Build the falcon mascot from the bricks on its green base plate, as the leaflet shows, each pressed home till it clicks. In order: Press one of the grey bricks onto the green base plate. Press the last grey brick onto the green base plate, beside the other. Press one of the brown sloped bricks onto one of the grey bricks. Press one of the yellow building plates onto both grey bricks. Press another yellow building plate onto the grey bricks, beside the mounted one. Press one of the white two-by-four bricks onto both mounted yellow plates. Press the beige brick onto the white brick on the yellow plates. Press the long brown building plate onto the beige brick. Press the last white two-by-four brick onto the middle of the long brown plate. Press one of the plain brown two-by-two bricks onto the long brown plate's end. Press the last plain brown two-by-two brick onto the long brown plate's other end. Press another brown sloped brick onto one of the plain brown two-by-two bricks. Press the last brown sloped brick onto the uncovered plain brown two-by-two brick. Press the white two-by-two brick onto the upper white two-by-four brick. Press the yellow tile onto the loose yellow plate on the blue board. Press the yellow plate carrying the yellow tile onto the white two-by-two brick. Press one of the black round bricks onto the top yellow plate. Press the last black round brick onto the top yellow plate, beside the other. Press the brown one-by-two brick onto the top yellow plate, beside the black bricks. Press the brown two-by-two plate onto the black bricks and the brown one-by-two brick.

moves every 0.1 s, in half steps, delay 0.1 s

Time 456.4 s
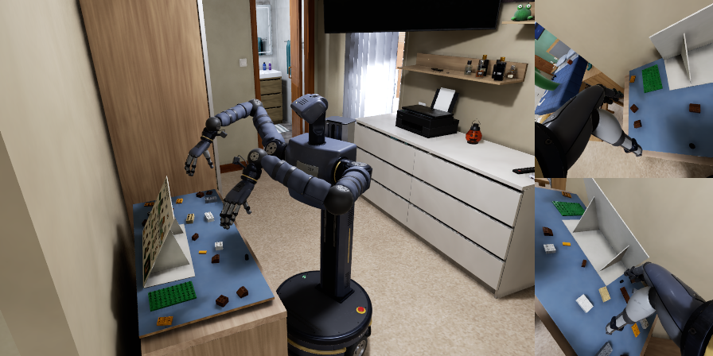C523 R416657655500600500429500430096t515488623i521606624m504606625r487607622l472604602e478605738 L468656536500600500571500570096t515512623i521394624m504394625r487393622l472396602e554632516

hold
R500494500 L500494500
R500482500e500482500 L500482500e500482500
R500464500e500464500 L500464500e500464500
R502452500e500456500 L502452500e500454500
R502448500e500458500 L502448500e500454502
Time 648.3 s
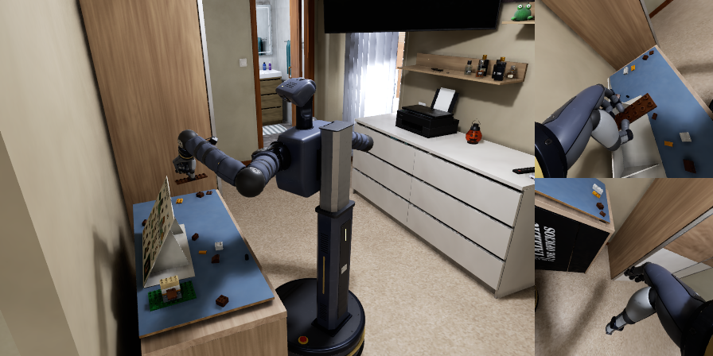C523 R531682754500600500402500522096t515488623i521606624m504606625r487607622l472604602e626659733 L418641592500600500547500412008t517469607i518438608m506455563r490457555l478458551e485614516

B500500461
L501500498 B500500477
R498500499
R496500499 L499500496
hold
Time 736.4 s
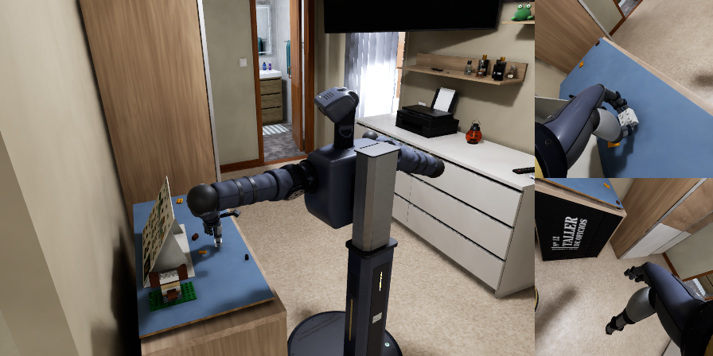C523 R593682686500600500412500547096t515488623i521606624m504606625r487607622l472604602e681659638 L440710585500600500517500401025t515474624i523434626m506434625r490460563l479461556e451616496

L523372462500496498500r500500497l500500498e576420448
L527376443500496498500e602420437
L523386420500494500500r500499497l500499498e627440428
L519400404500492500500e642478422
L509418388500492498500
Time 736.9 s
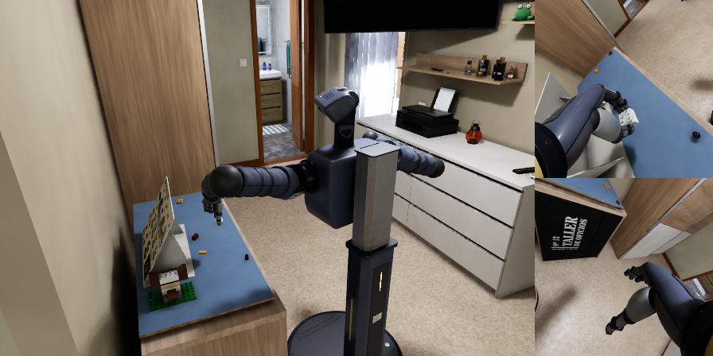C523 R593683686500600500412500547096t515488623i521606624m504606625r487607622l472604602e681659638 L445677573499600500521500402025t515474625i524434626m507434625r490460559l479460553e475597481

L494436377500494496500r500499499l500499499
L475454370500494498500
L457470368498494498500e572564466
L438490372498494498500r499499499e531564479
L421508380498492498500
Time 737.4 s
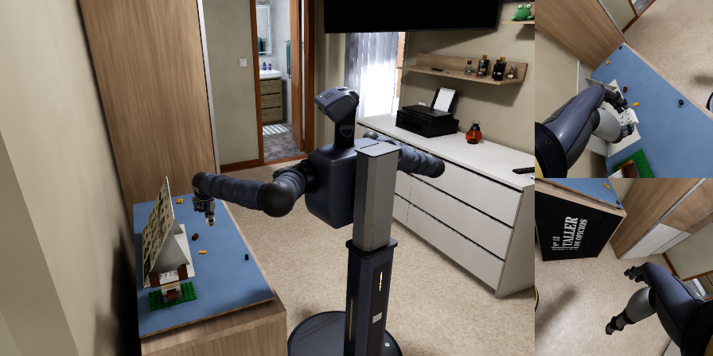C523 R593683686499600500412500547096t515488623i521606624m504606625r487607622l472604602e681659638 L442661540499600501528501404025t515474625i524434626m507434625r490458557l478458551e506606466

L406528394498492498500
L396544411498494500500
L397564434498494500500
L409580455496494500500
L432586476
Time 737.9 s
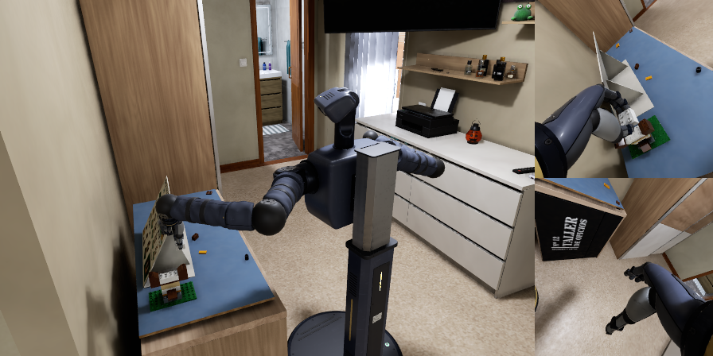C523 R593682686499600500412500547096t515488623i521606624m504606625r487607622l472604602e681659638 L418669515500600502533502406025t515474625i524434626m507434625r489458556l478458551e497618465

L459582491
L480568498498498502500
L492550497
L498528498
L500510500
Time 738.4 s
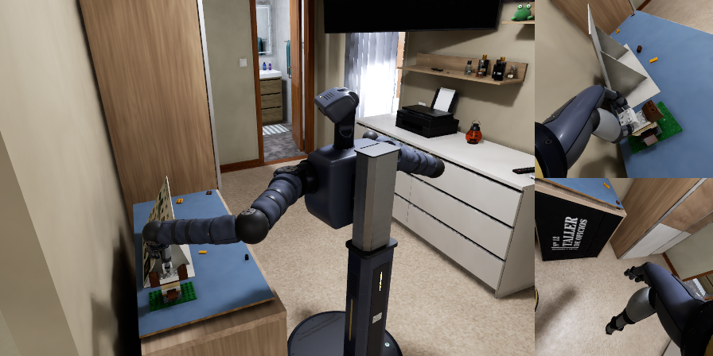C523 R593682686500600500412500547096t515488623i521606624m504606625r487607622l472604602e681659638 L408688512500600500535500406025t515474625i524434626m507434625r489458556l478458551e488625467

hold
hold
L498504500
L498508500500502500500
L498508502
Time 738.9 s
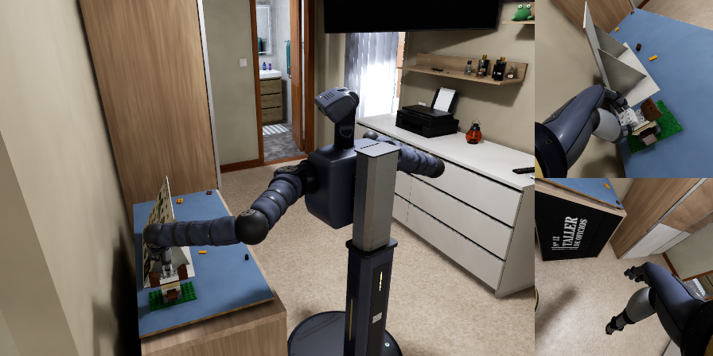C523 R593682686500600500412500547096t515488623i521606624m504606625r487607622l472604602e681659638 L408690512500600500535500406025t515474625i524434626m507434625r489458556l478458551e487625467

L500506502
L500506500
L500508500
L500510500
L500516500
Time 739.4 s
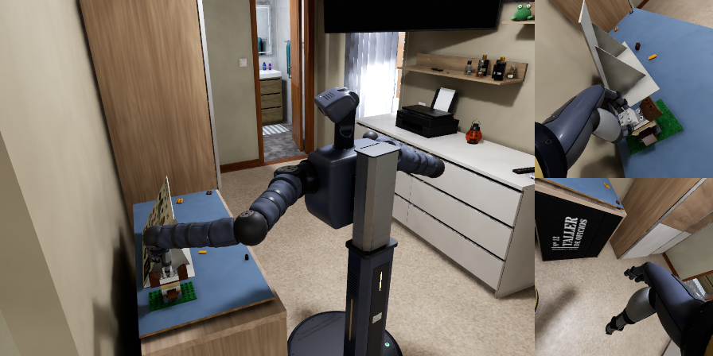C523 R593682686500600500412500547096t515488623i521606624m504606625r487607622l472604602e681659638 L408691512500600500535500406025t515474624i524434625m507434625r489458556l478458551e487626468

L500522500
L500524498
L500522498
hold
L500516498
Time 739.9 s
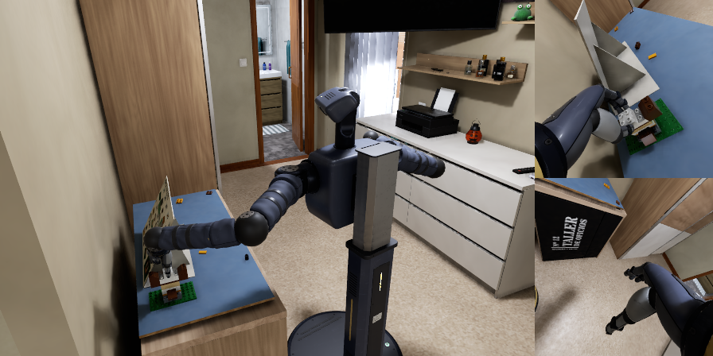C523 R594683686499600500412499547096t515488623i521606624m504606625r487607622l472604602e681659638 L408693512499600500535501406025t515475624i524435625m507435625r489458556l478458551e486627468

L500510498
L500508498
L500506498
L500504498
hold
hold
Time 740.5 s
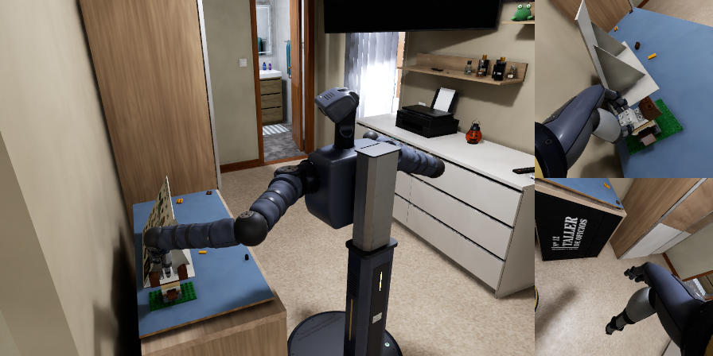C523 R593683686500600500412500547096t515488623i521606624m504606625r487607622l472604602e681659638 L408692512500600500535500406025t515475624i524435625m507435625r489458556l478458551e487627468

Rm500499500
Ri498500500m500485500r500492501l500499501
Ri496500500m500453485r500462496l502480507
Ri495500500m501445465r502437471l505448498
Rm502460454r502448450l507438471
Ri498500500m502483465r502475452l505460452
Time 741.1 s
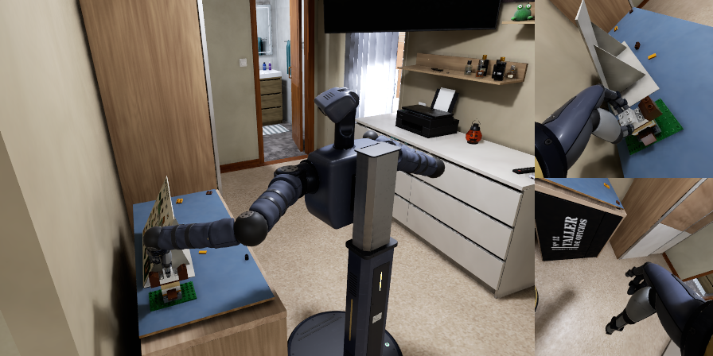C523 R593682686500600500412500547076t515488623i517605624m505552600r488552605l475564606e681659638 L408692512500600500535500406025t515475624i524434625m507435625r489458556l478458551e487627468

Rr501496474l502488464
Rl500501483
hold
Rr500500499 Lt502478493i498510497m499510496
Rl500500499 L500502498t501500500i500501500m500501500
L500498498t500501500i500499500m500499500
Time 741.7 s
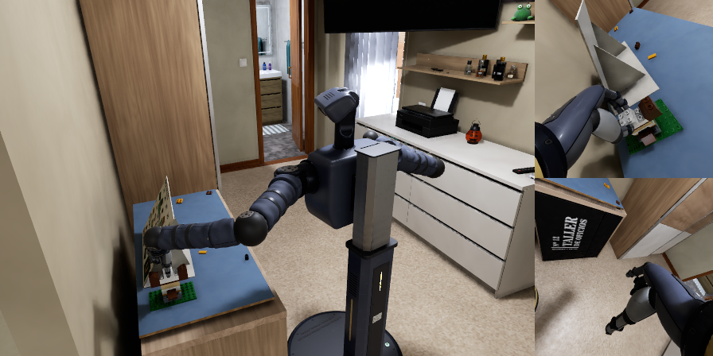C523 R593683686500600500412500547072t515488623i515606624m506543575r490540567l478539560e681659638 L408692512500600500535500406025t515475624i524434625m506434625r489458556l478458551e487627468

L500496498t500502500i500497500m500498500
L500480500t500502500i500496500m500496500
L502452500t500507500i500492500m500492500r500501502l500501501e506476499
L514424504500502500500t500506500i500494500r501503503l500500503
L534402506500506500500t500503500r500501506l500501503
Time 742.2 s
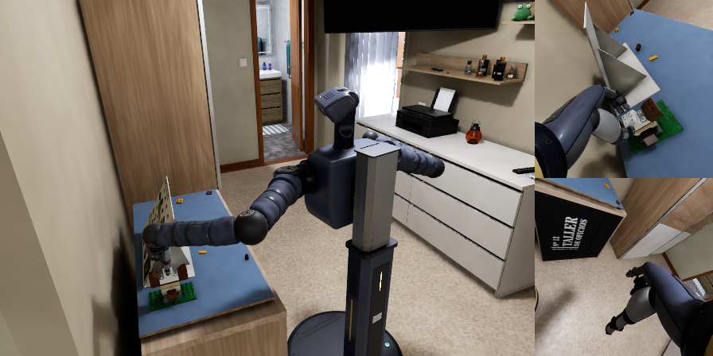C523 R593682686500600500412500547072t515488623i515606624m506543575r490540567l478539560e681659638 L408687512500600500535500406036t515480625i524429625m506429625r490458557l478459551e487624468

L558396517500506500500r500501504l501503504
L583404534500508500500t500499500r500500503l501502505
L596422556500510498500r500500502
L602440574500510498500r500500502
L598458592502510498500r500500502l500500502e537512492
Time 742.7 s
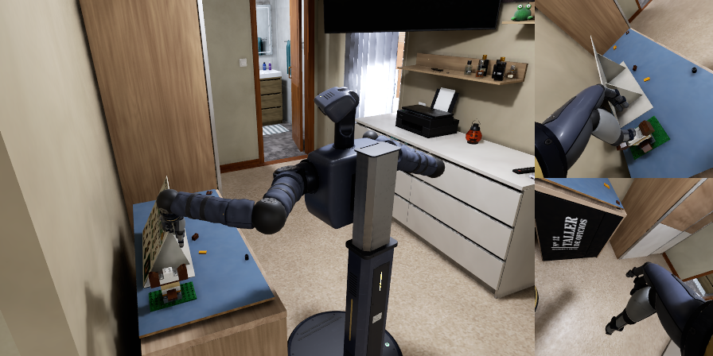C523 R593682686500600500412500547072t515488623i515606624m506543575r490540567l478539560e681659638 L425662519499600500528500404043t515482625i524425625m506424625r490460563l479461558e501615465

L591472603502512498500r500500502e507542493
L580482612502512498500r500500502e472552499
L569492621500512498500e447522506
L558502628500512498500e423492517
L547512632500512498500
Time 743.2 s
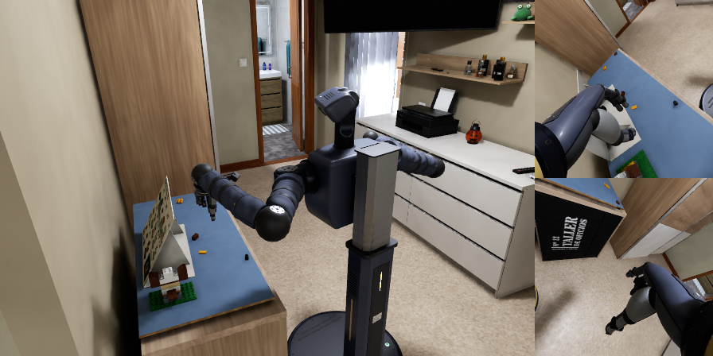C523 R593682686500600500412500547072t515488623i515606624m506543575r490540567l478539560e681659638 L448655547500600499518500402042t515482625i524425625m506424625r490460566l478461560e500620464

L535522635502512500500e382466549
L519534635502512500500e365470569
L503548629502510498500e359498586
L490560618502508498500
L483568595504506500500
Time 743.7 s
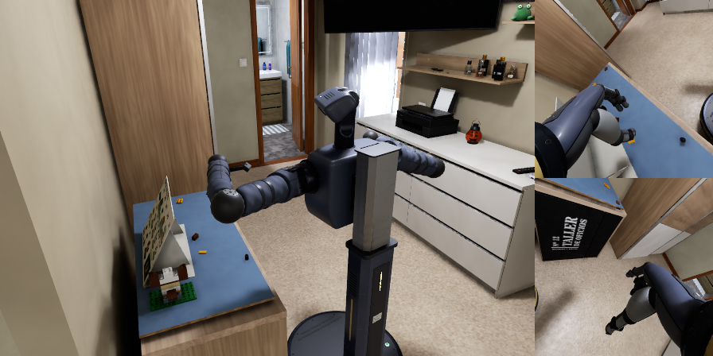C523 R593682686500600500412500547072t515488623i515606624m506543575r490540567l478539560e681659638 L456662582500600499508499400042t515482625i524425625m506424625r490460566l478461560e467615480

L480574564502506502500
L484568536502504502500
L490558517
L493540505
L496518502
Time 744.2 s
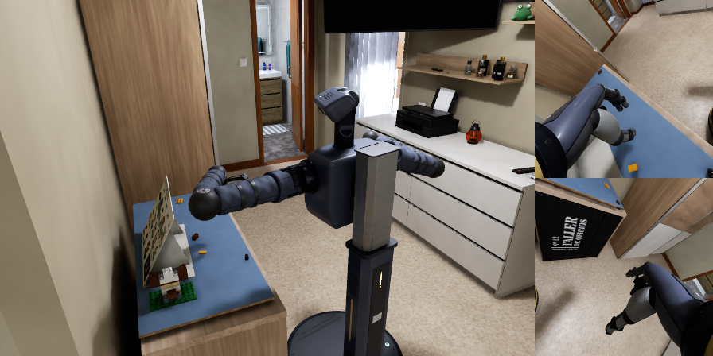C523 R593682686500600500412500547072t515488623i515606624m506543575r490540567l478539560e681659638 L452680598500600500503500400042t515482625i524425625m506424625r490460566l478461560e451621495

L498504500
L500500500500502500500
hold
hold
hold
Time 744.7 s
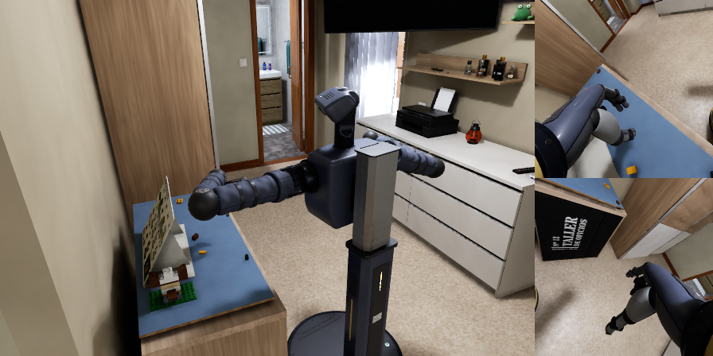C523 R593682686500600500412500547072t515488623i515606624m506543575r490540567l478539560e681659638 L452682598500600500503500400042t515482625i524425625m506424625r490460566l478461560e451621495

B504500498
B514500494
L498502502 B528500487
B542499479
B552498473
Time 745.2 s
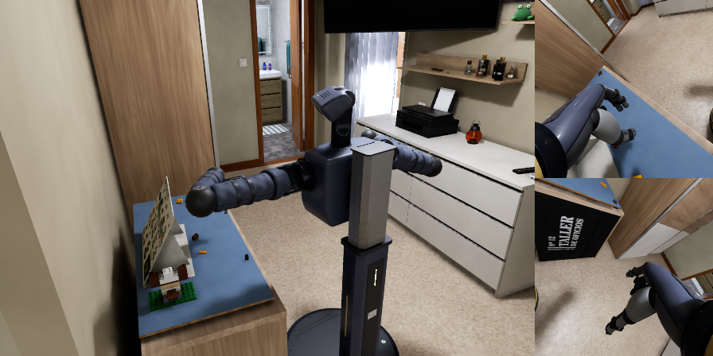C523 R592682692499600501413499549072t515488623i515606624m506543575r490540567l478539560e678659642 L448682606500600501501501400042t515482625i524425625m506424625r490460566l478461560e447621502

R499504506 B557498473
B558498475
B555498476
B547499479
B535499486
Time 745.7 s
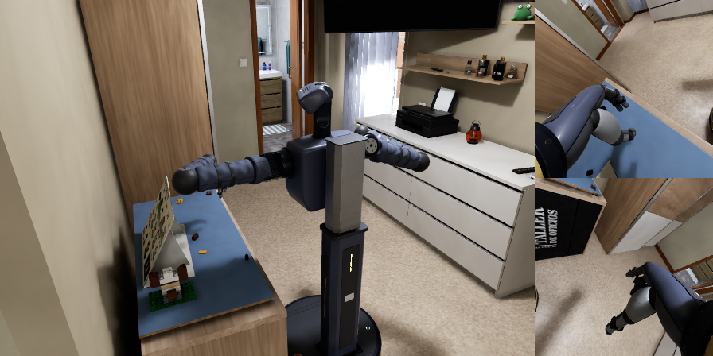C523 R590683716500600500418500557072t515488623i515606624m506543575r490540567l478539560e672659657 L438682646500600500491500400042t515482625i524425625m506424625r490460566l478461560e427621540

B521499491
B508499498
B501500506
R500496496 B499500511
B499500516
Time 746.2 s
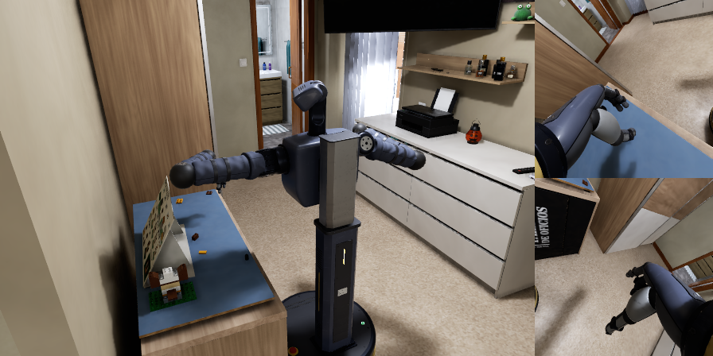C523 R589682722499600500419500558072t515488623i515606624m506543575r490540567l478539560e669659663 L436682654500600500489500401042t515482625i524425625m506424625r490460566l478461560e422621553

B499500522
L500500500 B500500527
B500500532
R498500498 B499500536
L498500498 B499500541
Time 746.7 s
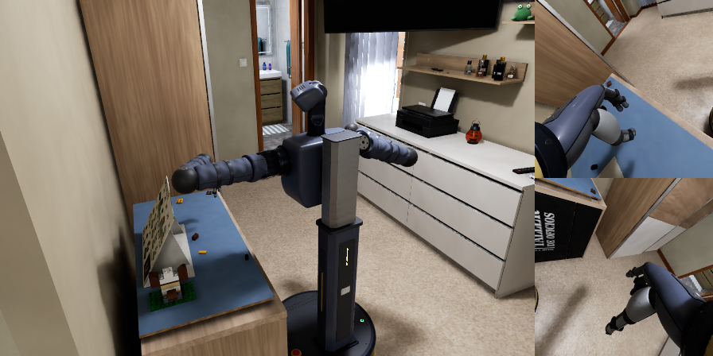C523 R577682725500600500414500550072t515488623i515606624m506543575r490540567l478539560e663659673 L432682642500600500499500400042t515482625i524425625m506424625r490460566l478461560e426621542

B499500546
L500500500500498500500 B499500551
L500500500 B499500555
B499499560
B499499564
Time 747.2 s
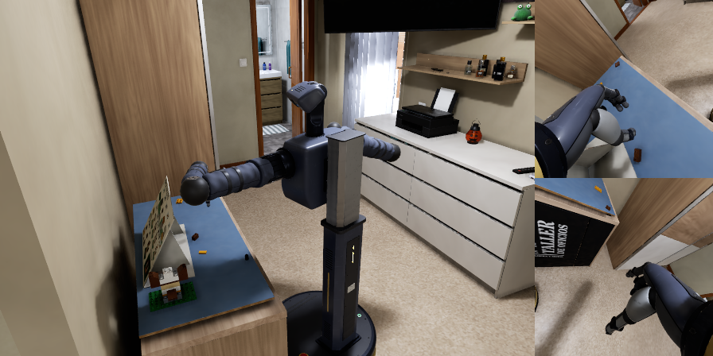C523 R553683727500600500406500534072t515488623i515606624m506543575r490540567l478539560e649659691 L426682619500600500518500402042t515482625i524425625m506424625r490460566l478461560e439621519

B499499567
R498500499 B499499570
B499499573
L501500498 B499499576
B498499579
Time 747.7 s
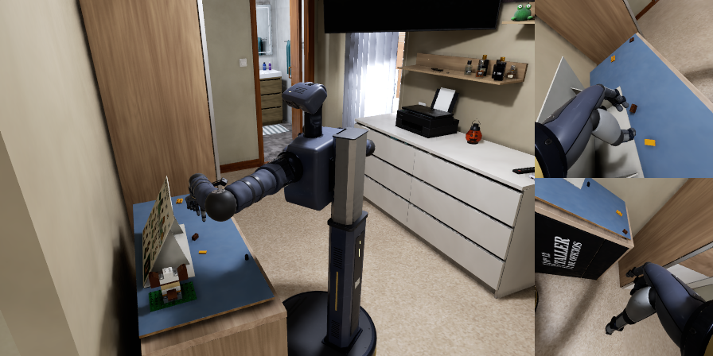C523 R520683722500600500400500508072t515488623i515606624m506543575r490540567l478539560e623658712 L426682585500600500543500410042t515482625i524425625m506424625r490460566l478461560e464621493

B498499581
B499499583
B499499584
R499500501 B499499586
B499499586
